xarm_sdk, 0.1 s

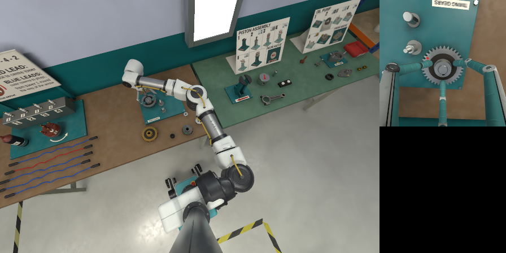R 741 5 61, 1 2 -100, 51 86 2, 56, tips 0 -34 200, 30 17 200, -30 17 200. Base. Camera 114 -28 958, 32 -15 -93, -43 -91 0
arm.set_servo_cartesian([740.8, 5.1, 60.5, 178.8, -0.1, 149.6])
arm.set_gripper_position(271)
arm.move_thumb(0.0, -34.3, 199.5)
arm.move_index(29.7, 17.0, 199.7)
arm.move_middle(-29.6, 17.1, 199.8)
base.move(0.0, 0.0, 0.0)

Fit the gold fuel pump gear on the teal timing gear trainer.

arm.set_servo_cartesian([729.2, 8.9, 95.9, 178.8, -0.2, 150.3])
arm.set_gripper_position(268)
arm.move_thumb(0.0, -33.3, 199.1)
arm.move_index(27.9, 16.0, 199.2)
arm.move_middle(-27.8, 16.1, 199.3)
base.move(0.1, 0.0, 0.0)
